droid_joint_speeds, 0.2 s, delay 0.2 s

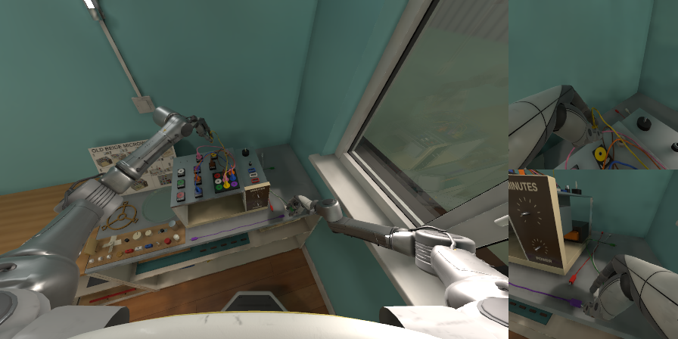R joints 27 45 -75 70 -29 5 124, 562 -187 812, -11 49 -87, 97 23 0, 10, tips 15 32 135, 17 70 136, 7 46 80, -11 44 71. L joints 44 39 -34 84 51 -56 44, 793 213 1116, 2 -44 -90, -100 0 -2, 1, tips 16 -38 135, 18 -62 137, 7 -47 78, -11 -43 70. Torso joints 940. Base. Head 0 49. Camera 135 0 1636, 66 0 -75, 0 -100 0

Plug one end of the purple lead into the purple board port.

[0.00, 0.00, 0.00, 0.00, 0.00, 0.00, 0.00, 0.91, 0.000, 0.000, 0.000, 0.000, 0.000, 0.000, 0.000, 0.000, 0.000, 0.000, 0.000, 0.000, 0.00, 0.00, 0.00, 0.00, 0.00, 0.00, 0.00, 1.00, 0.000, 0.000, 0.000, 0.000, 0.000, 0.000, 0.000, 0.000, 0.000, 0.000, 0.000, 0.000, 0.000, 0.000, 0.000, 0.00, 0.00, 0.00]
